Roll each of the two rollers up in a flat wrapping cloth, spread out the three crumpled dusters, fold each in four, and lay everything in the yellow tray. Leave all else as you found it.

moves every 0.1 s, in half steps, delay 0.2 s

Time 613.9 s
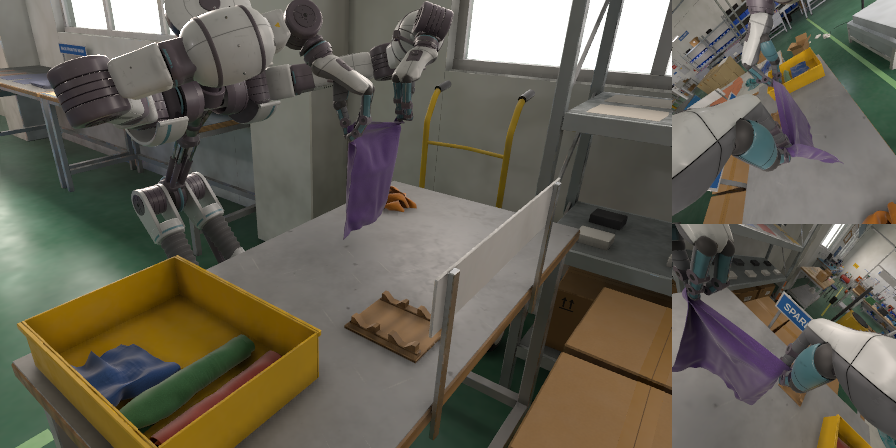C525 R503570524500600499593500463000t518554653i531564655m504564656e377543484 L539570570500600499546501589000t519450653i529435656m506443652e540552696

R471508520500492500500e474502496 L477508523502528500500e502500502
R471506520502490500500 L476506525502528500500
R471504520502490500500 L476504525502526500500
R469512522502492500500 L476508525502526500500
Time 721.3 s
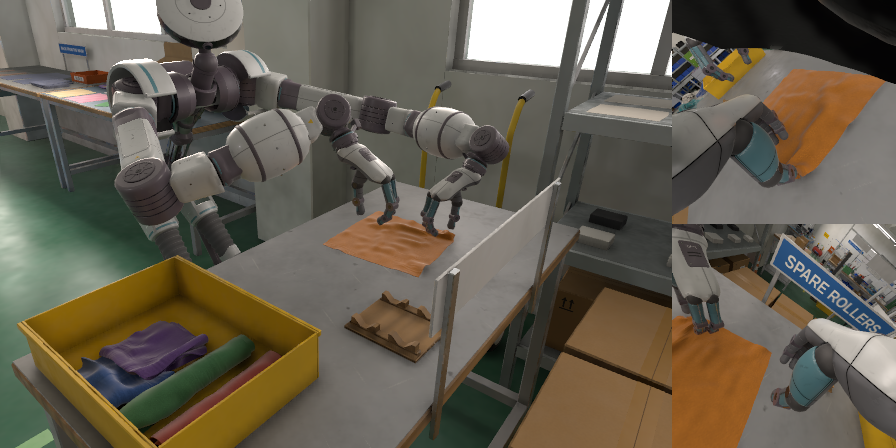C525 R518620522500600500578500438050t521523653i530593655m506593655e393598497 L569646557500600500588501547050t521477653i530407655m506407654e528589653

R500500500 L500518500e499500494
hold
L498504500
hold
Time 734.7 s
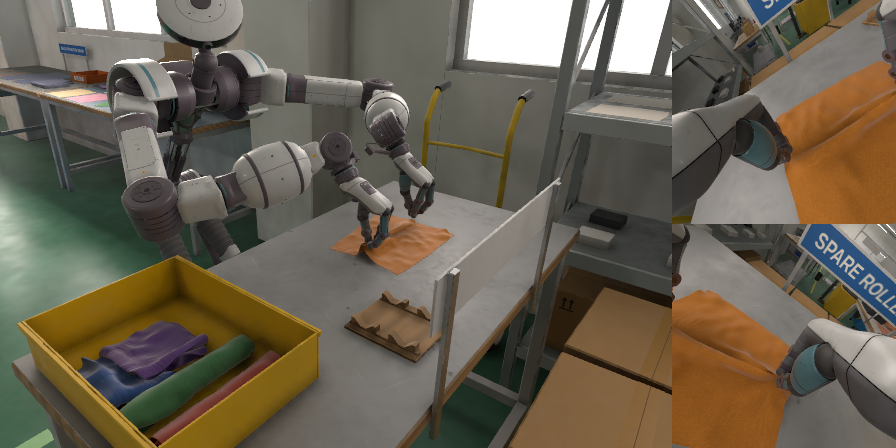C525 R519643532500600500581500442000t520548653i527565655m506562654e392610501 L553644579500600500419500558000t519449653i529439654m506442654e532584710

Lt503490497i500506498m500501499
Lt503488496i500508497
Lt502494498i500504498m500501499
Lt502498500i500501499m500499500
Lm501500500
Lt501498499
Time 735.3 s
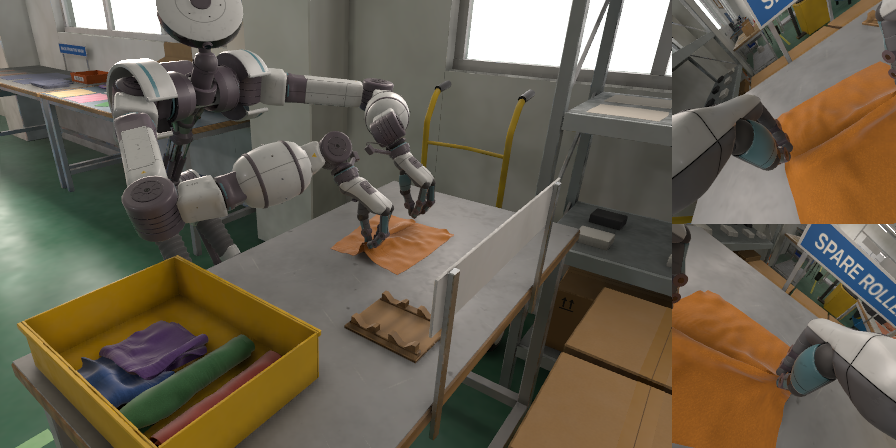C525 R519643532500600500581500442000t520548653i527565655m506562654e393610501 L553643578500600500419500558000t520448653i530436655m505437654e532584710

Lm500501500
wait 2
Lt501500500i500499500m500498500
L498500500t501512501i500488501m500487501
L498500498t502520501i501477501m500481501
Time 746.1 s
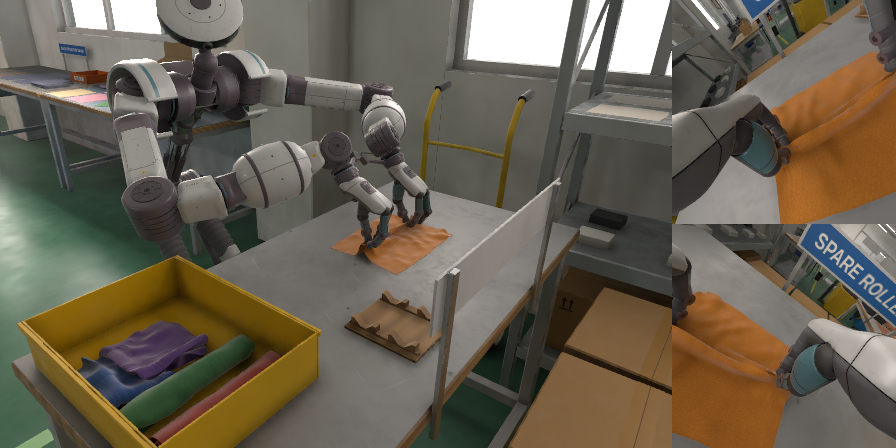C525 R519643532500600500581500442000t520548653i527565655m506562653e393610501 L549651578500600500419500559000t523447649i530429652m506429651e531587710

Lt499503501i500501500
Lt499504501i500500501m500499501
Lt500504502i500498501
Lt500504502m500498501
Lt500503502i500497501
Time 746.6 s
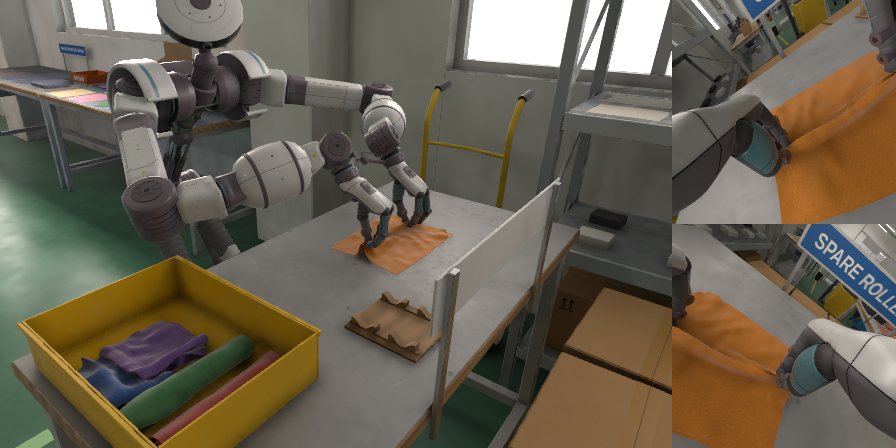C525 R519643532500600500581500442000t520548653i527565655m506562653e393610501 L549650578500600499419501559001t522451650i530430653m506429653e531587710

Lt500503501
Lt500503501
Lm500500501
Lt500503501
Lt500501500i499500500
Lt501491497i500506498m500503499
Lt502481493i500512495m500506497
Lt503476490i500515494m500508496
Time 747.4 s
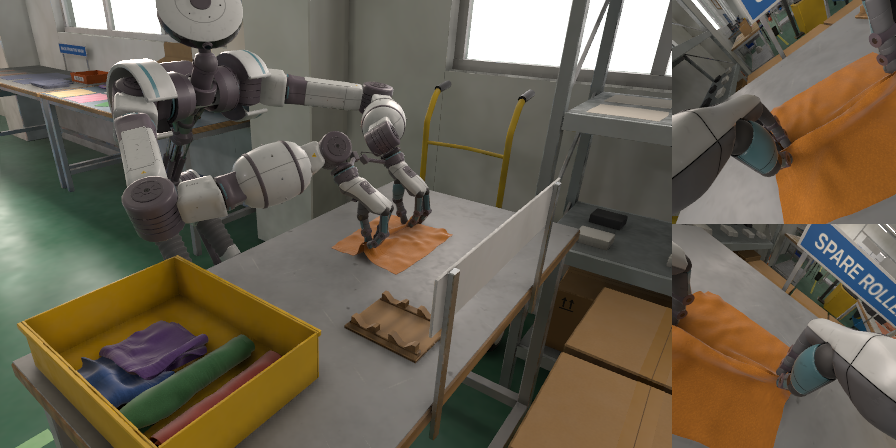C525 R519643532500600500581500442000t520548653i527565655m506562653e393610501 L549650578500600500419500559006t522454652i529428654m506428654e531587710

hold
Li499514495m501503499
hold
Li499515494m500503499
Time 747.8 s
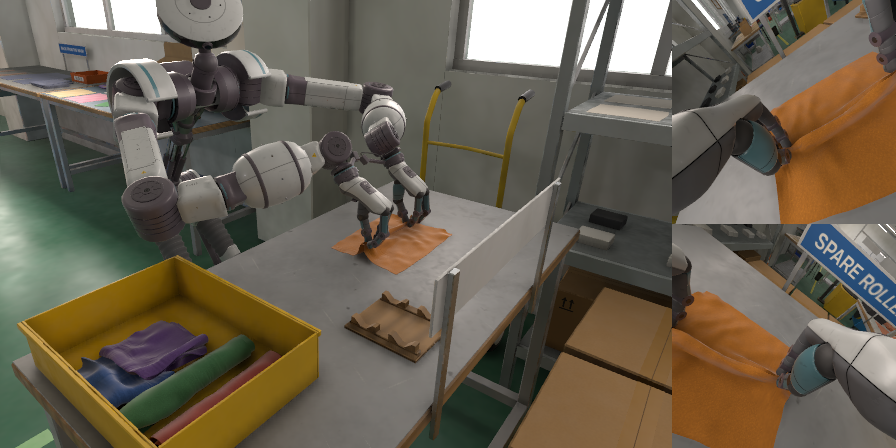C525 R519643532500600500581500442000t520548653i527565655m506562653e393610501 L549650578500600500419500559000t522448651i530431653m506434651e531587710

Lt502479491m500504499
hold
hold
Li500516494
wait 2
Lt502478491
Lm500504498
hold
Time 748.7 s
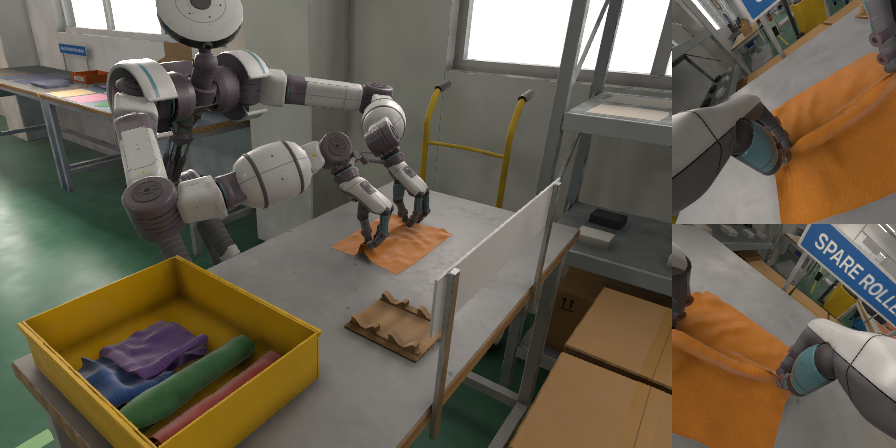C525 R519643532500600500581500442000t520548653i527565655m506562653e393610501 L549650578500600499419501559000t523448651i531431653m506435652e531587710

Lt502478491
hold
L500504500
R500498500 L500498500
R500496502 L500490500i498517493e502486500
R500494502 L502480500t502478490
R498492502 L502470500
R498490502 L502470500
R498492502 L500474500
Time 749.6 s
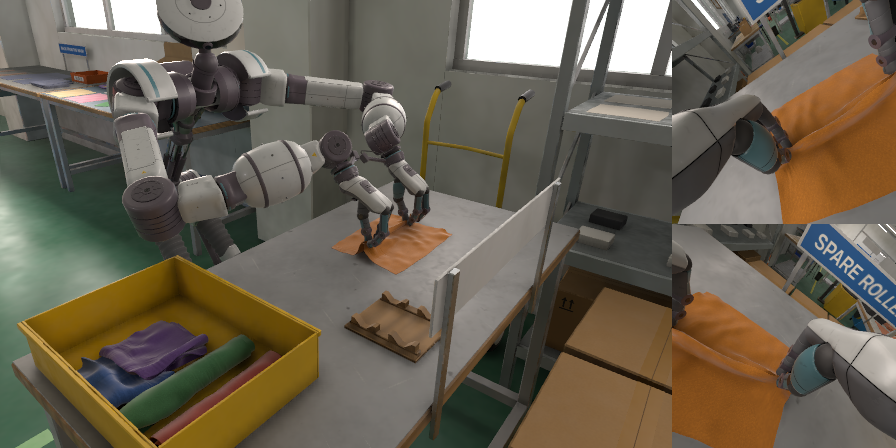C525 R519643532500600500581500442000t520548653i527565655m506562653e393610501 L549648578500600500419500559000t522448651i530431654m506435652e532585710

R500494500 L500480498
L502486498500498500500
R500498500
L500498500
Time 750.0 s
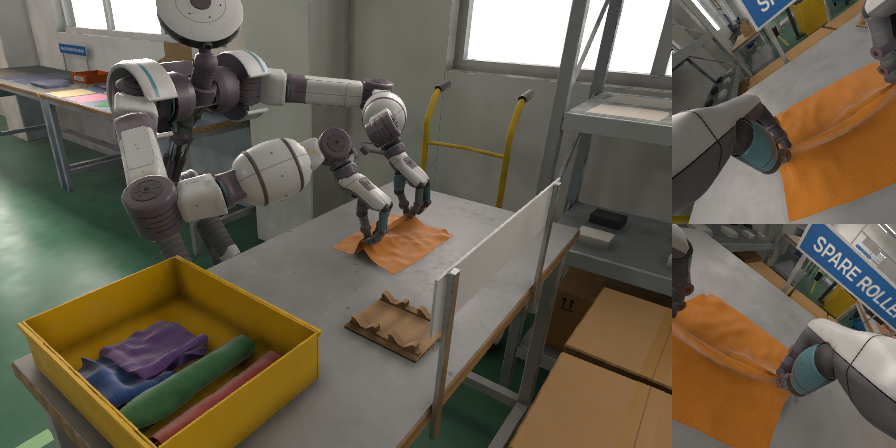C525 R518641532500600500581500442000t520548653i527565655m506562653e393609500 L549643578500600500419500559000t522448651i529431654m506435652e532584710

hold
hold
R498492502 L500490502
R495482503500502500500e501486496 L498480502
R491468505 L497468504500502500500
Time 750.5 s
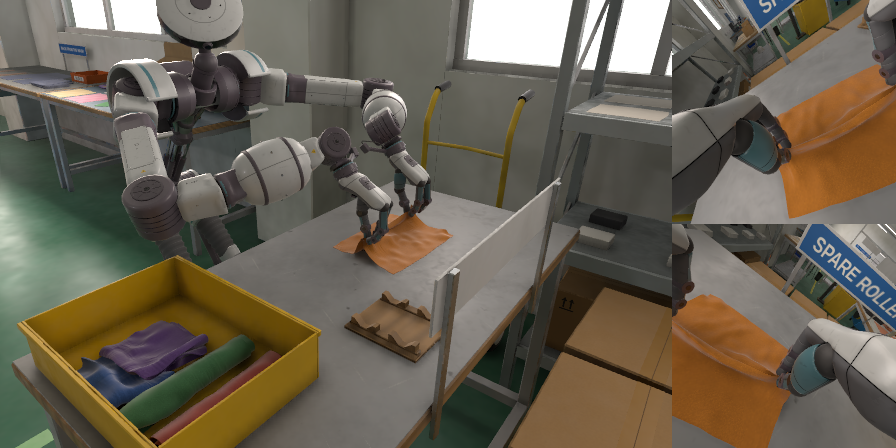C525 R518641532500600500581500442000t520548653i527565655m506562653e393609500 L549642578500600500419500558000t522448651i529431654m506435652e532583710

R489460507500502500500 L495460505
R486456510 L493454507500502500500
R486452512500502500500 L493450505502504500500e501476506
R486452510500504502500 L493450507e501472506
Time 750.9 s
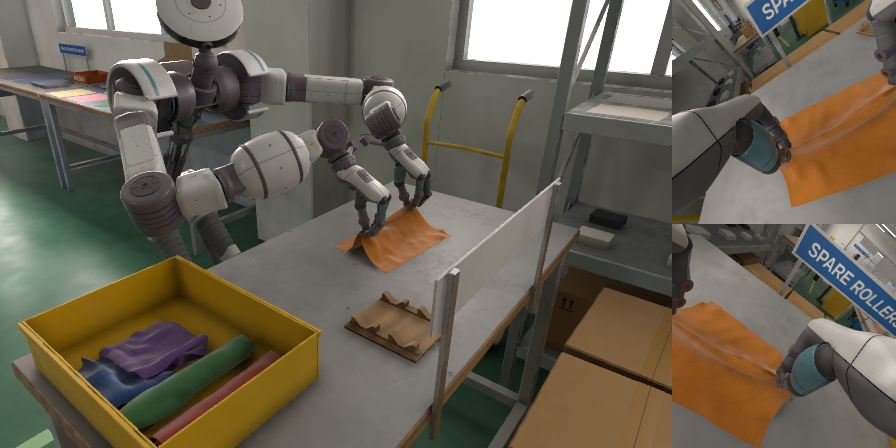C525 R517635533500600500581500441000t520548653i527565655m506562653e393606499 L549636579500600500419500559000t522448651i529431654m506435652e532581711

R486452512 L493448507500502500500
R484452514 L491450509500502500500
R484452514500502500500e503474494 L490452511
R486458512 L491456509
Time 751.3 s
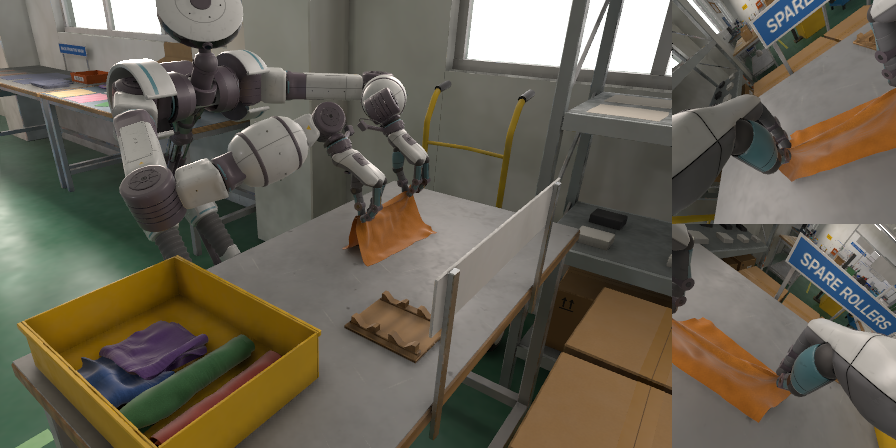C525 R514625535500600500580500439000t520548653i527565655m506562653e394602499 L547626580500600500420500561000t522448651i529431654m506435652e532576712

R486466510 L491464507500502500500
R491476507 L493474505
R495484503 L497482504
R498492502 L498490502
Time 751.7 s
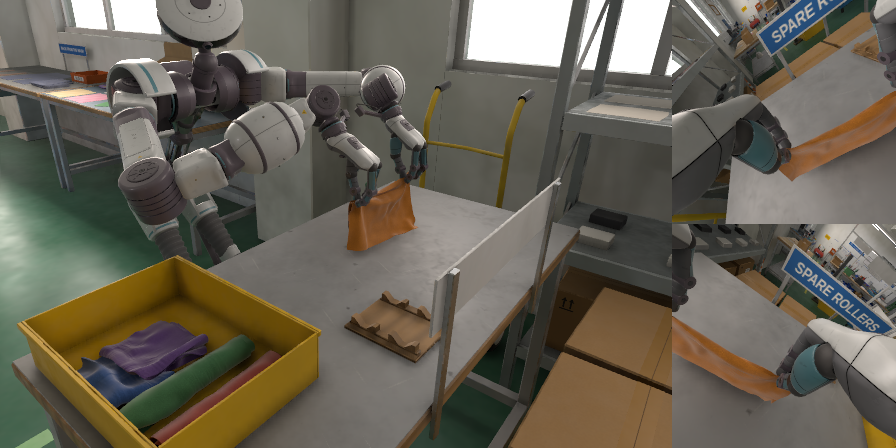C525 R511616538500600500579500439000t520548653i527565655m506562653e395598498 L545617582500600500421500561000t522448651i529431654m506435652e532573714

hold
R500500500500502500500
hold
hold
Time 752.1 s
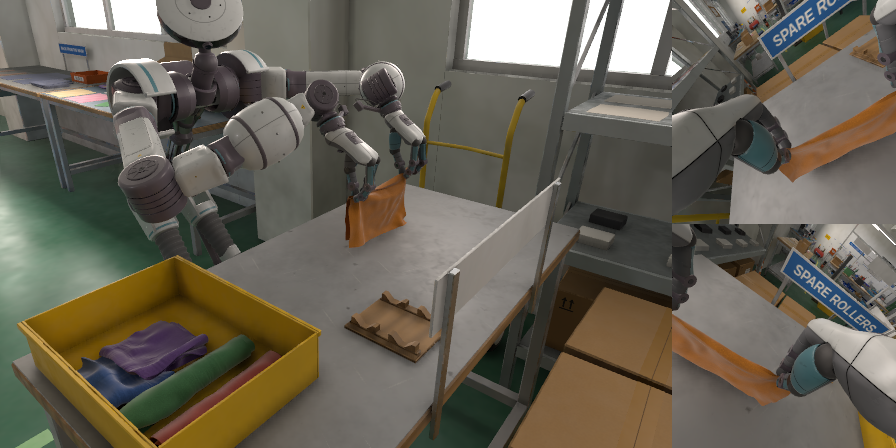C525 R510614539500600500579500439000t520548653i527565655m506562653e395597498 L545614583500600500421500562000t522448651i529431654m506435652e532572714

hold
hold
hold
hold
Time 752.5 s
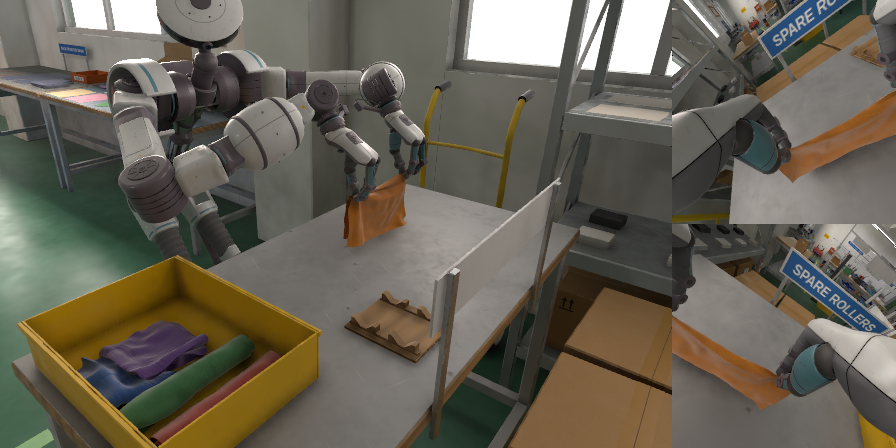C525 R510614539500600500578500438000t520548653i527565655m506562653e395597498 L545614583500600500421500562000t522448651i529431654m506435652e532572714

hold
hold
hold
hold
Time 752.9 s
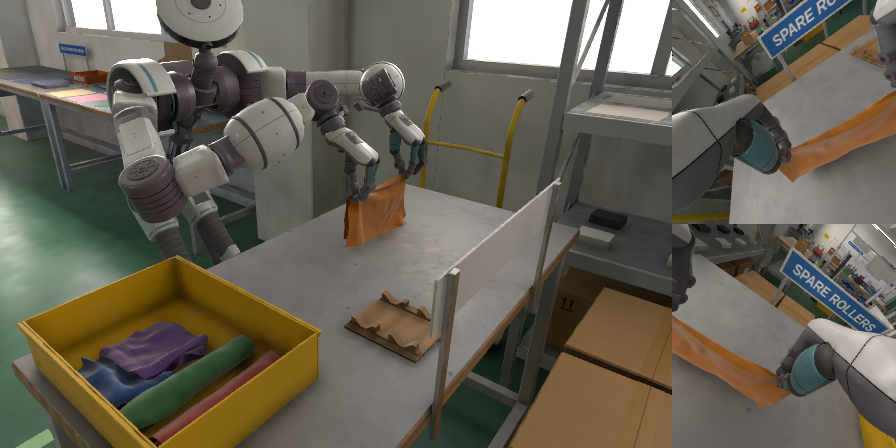C525 R510614539500600500578500438000t520548653i527565655m506562653e395597498 L544614583500600500421500562000t522448651i529431654m506435652e532572714

hold
hold
hold
hold
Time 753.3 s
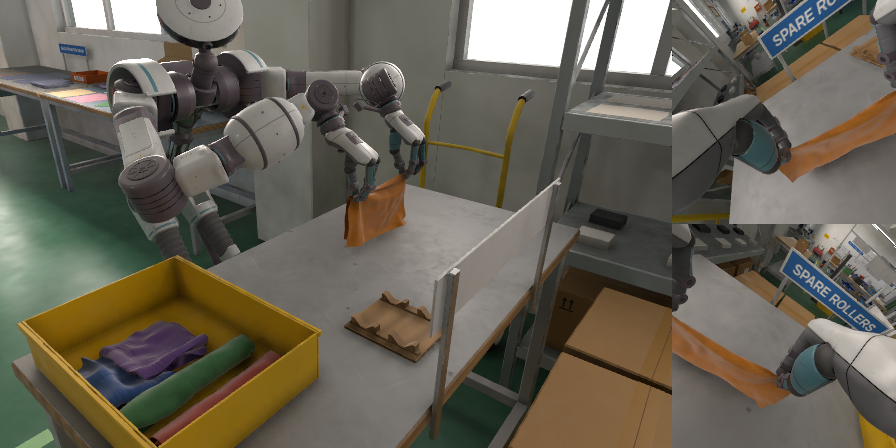C525 R510614539500600500578500438000t520548653i527565655m506562653e395597498 L544614583500600500421500562000t522448651i529431654m506435652e532572714

hold
hold
hold
R500504500 L502506498
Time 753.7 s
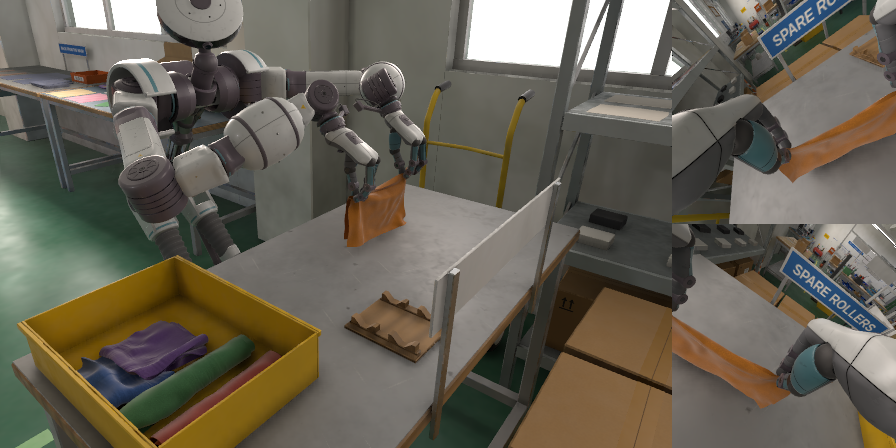C525 R510614539500600500578500438000t520548653i527565655m506562653e395597498 L544614583500600500421500562000t522448651i529431654m506435652e532572714

R502510498 L505512497
R507518495 L505518497
R509522491 L507520495
R514522490502500500500 L512522489500500502500e501502490
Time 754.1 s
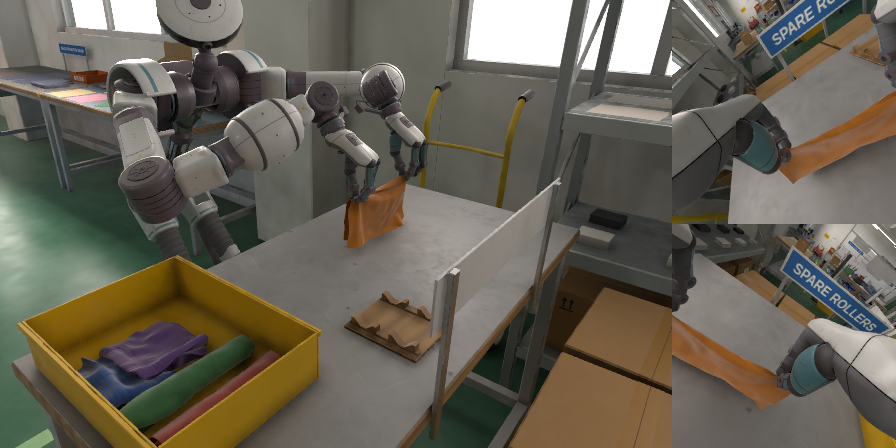C525 R510615538500600500578500438000t520548653i527565655m506562653e395597498 L545616582500600500421500562000t522448651i529431654m506435652e532573714

R516520488502500502500 L516522486502500502500
R518518484502500502500 L518518484502500502500
R518518484502500502500 L520516485502500502500
R516514486 L518512486
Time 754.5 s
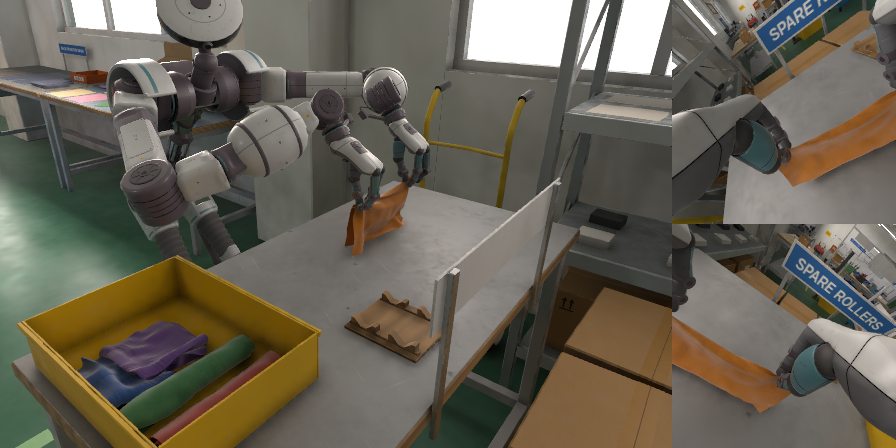C525 R513620536499600501578501438000t520548653i527565655m506562653e395599498 L547620580499600501421499562000t522448651i529431654m506435652e532574712

R514512488502500502500 L516510488502500502500
R512508489 L511508491
R507506493e498496498 L507504493
L503502496
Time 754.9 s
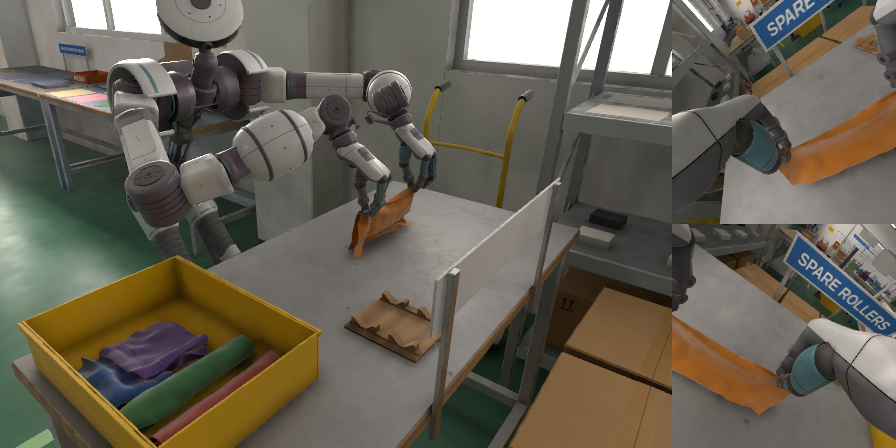C525 R516622534497600502578503438000t520548653i527565655m506562654e397600499 L551622578497600502422497562000t522448651i529431654m506435652e533575709

R500500500 L500500500
hold
hold
hold
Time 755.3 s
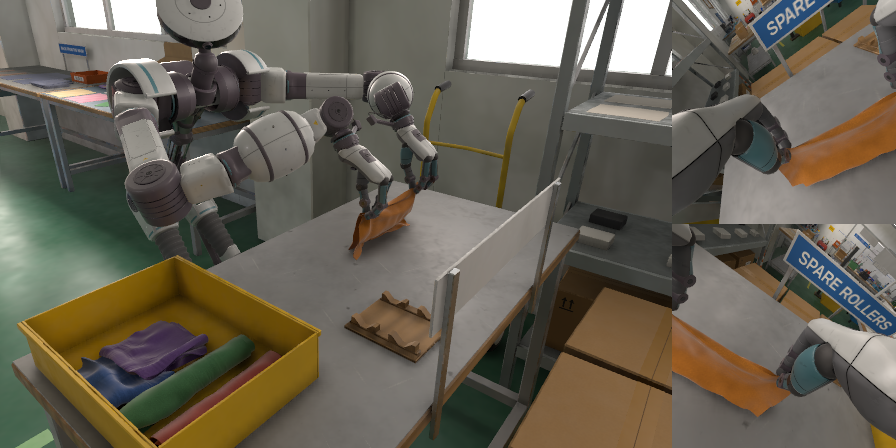C525 R517623533497600502578504438000t520548653i527565655m506562654e397600499 L552623577497600502421497562000t522448651i529431654m506435652e533575708

R502494498 L502494498
R505488497502500500500 L505484497
R507480493502500502500 L507474493502500502500
R511480491502500502500 L509468491
R518484486503500505500 L516466488502500502500
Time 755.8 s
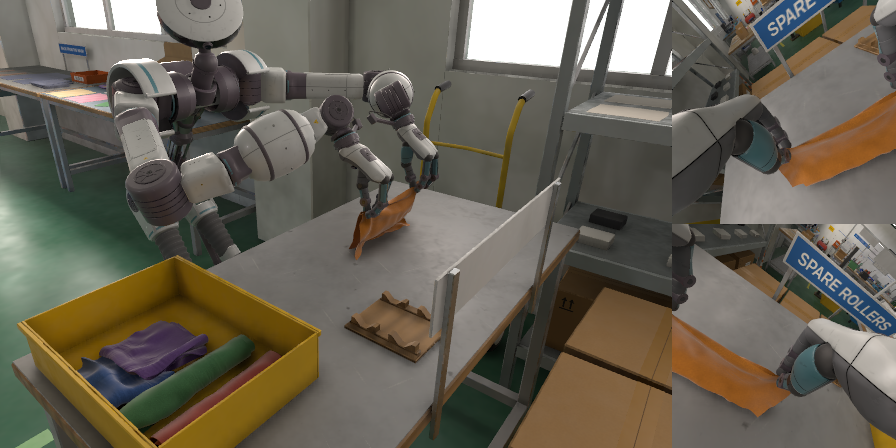C525 R518622533497600502578504438000t520548653i527565655m506562654e398599499 L552622577497600502421497562000t522448651i529431654m506435652e533575708

R523494483503500505500 L520470485504500503500e503480478
R525502479503500505500 L527482478503500505500e504482472
R525508479 L530496474503500505500
R525512479502500502500 L532508472504500503500
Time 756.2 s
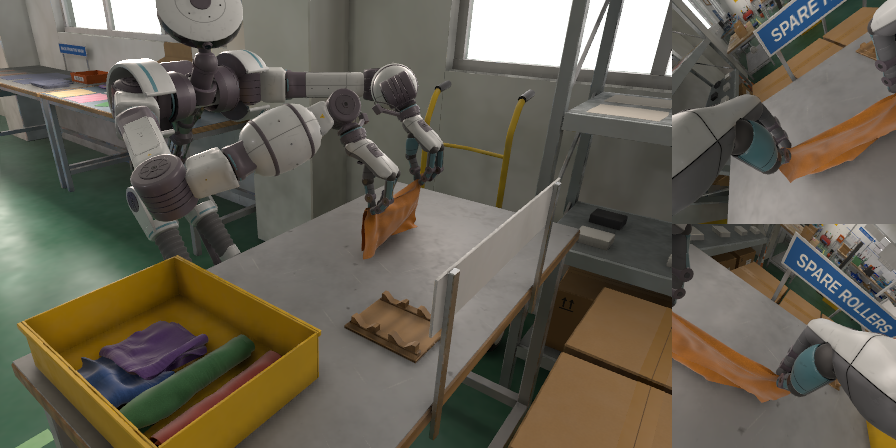C525 R521619530494600504578507438000t520548653i527565655m506562654e401597501 L555615574495600504422494562000t522448651i529431654m506435652e533572704

R525508479 L532510474502500502500
R521510483 L527514478
R516510486500500500500e506494503 L523512483500500500500
R512506489 L516508486
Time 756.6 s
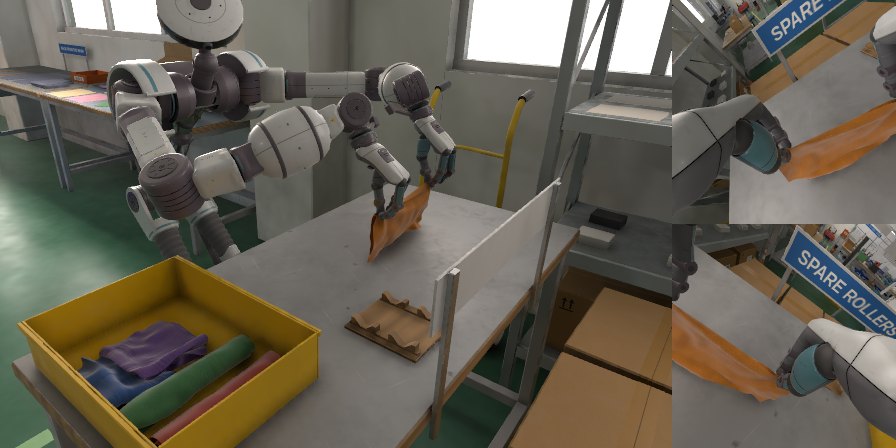C525 R526621526492600506578510438000t520548653i527565655m506562654e404597502 L561616569492599506422490562000t522448651i529431654m506435652e534571697

R507502493 L511506491
R503504496 L505506497
hold
hold
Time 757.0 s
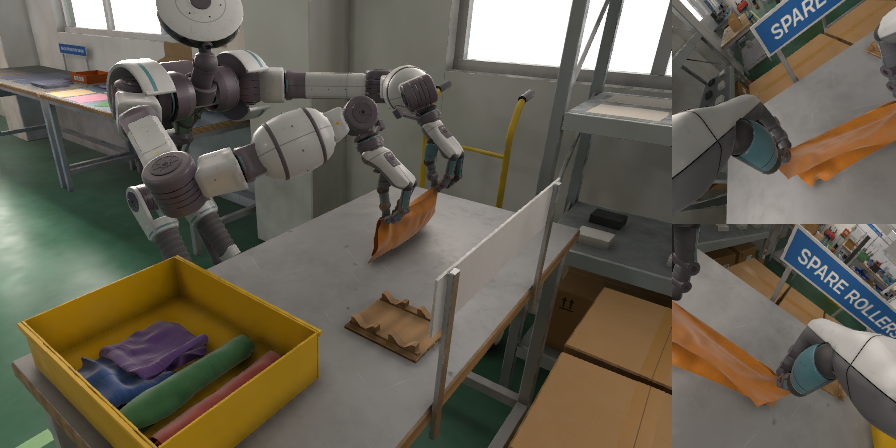C525 R529622524492599506578510438000t520548653i527565655m506562654e406596503 L565618566492599506422490562000t522448651i529431654m506435652e535572693

hold
hold
hold
R502504498502500502500 L500506500
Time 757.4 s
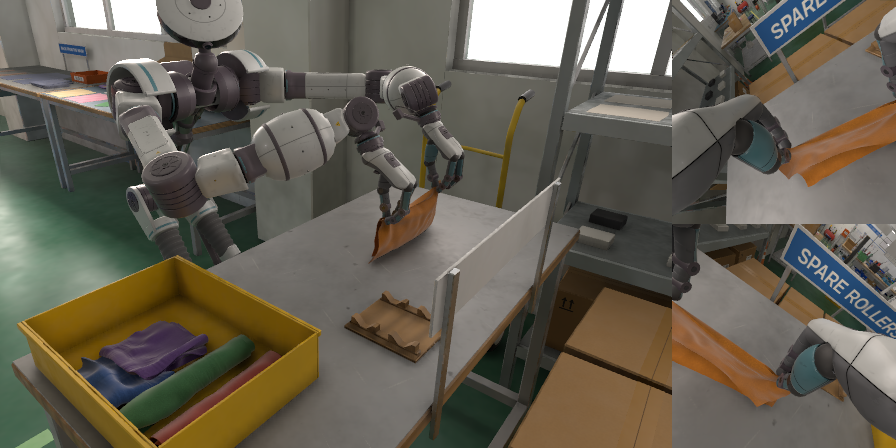C525 R529623523492600506578510438000t520548653i527565655m506562654e406596503 L566618566492599506422490562000t522448651i529431654m506435652e534572693

R507510495 L498514500
R509516491502500502500 L496524501
R512520489502500502500 L496530501502500502500
R514522488 L496534501
R516522486502500500500 L498536500502500502500
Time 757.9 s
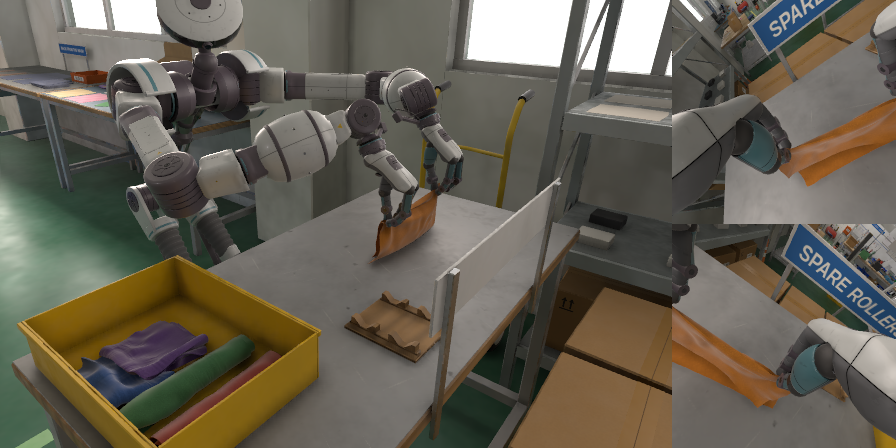C525 R530624523491599507578512439000t520548653i527565655m506562654e406597503 L565621566492599506422490562000t522448651i529431654m506435652e534574694

R514520486 L498534500502500502500e500506498
R512516489502500502500 L500528498502500502500
R509512493 L500518498502500502500
R506508497 L500514500
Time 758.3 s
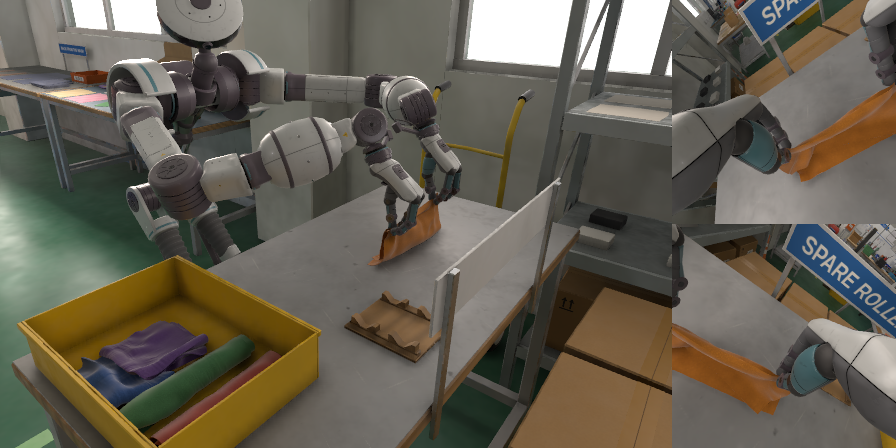C525 R533628520490599508578513439000t520548653i527565655m506562654e408598505 L565627566491599507422488561000t522448651i529431654m506435652e534576693

hold
hold
hold
hold
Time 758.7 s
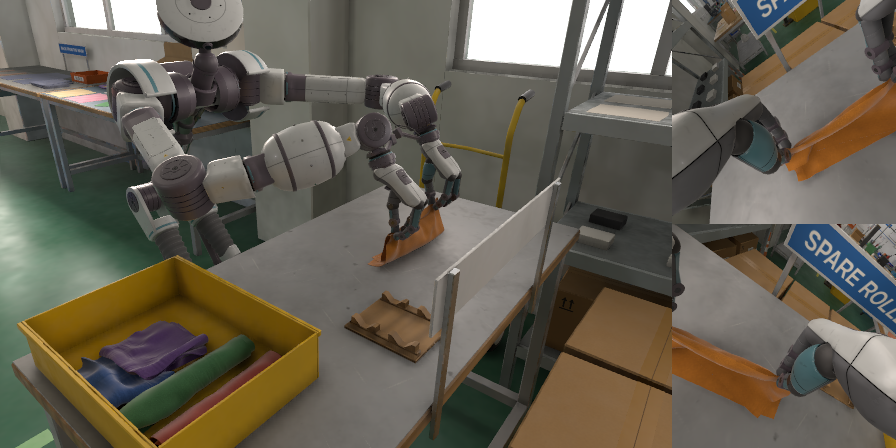C525 R534631519489599509578514439000t520548653i527565655m506562654e409599506 L564631566489599508422486561000t522448651i529431654m506435652e534577693

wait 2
R500498500 L498494500500498500500
R500494500500498500500 L494486501500496500500
R498492500500494500500 L489476505500494500500
R496490499500492500500 L487472506502492500500
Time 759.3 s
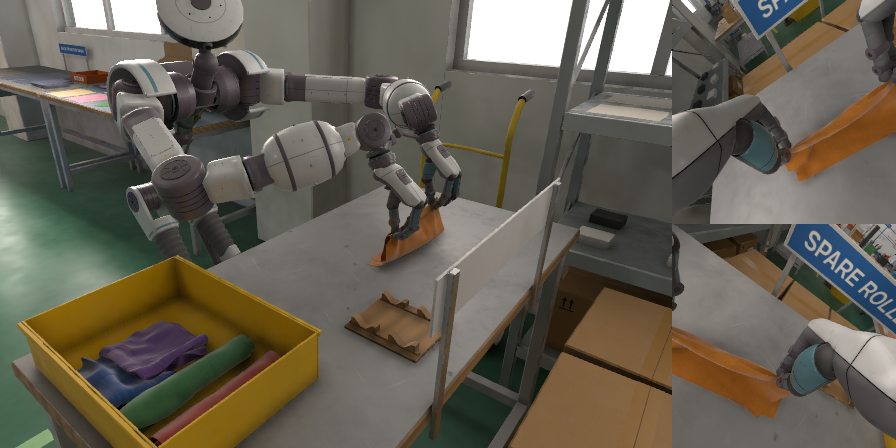C525 R534631519489599509578514439000t520548653i527565655m506562654e409599505 L564630566489599508422486561000t522448651i529431654m506435652e534577693

R496490501500492500500 L483472510502490502500
R495490503500492500500 L476478511501490504500
R495494503500490500500 L474488517503490505500
R495496503500490500500 L469498518505490507500
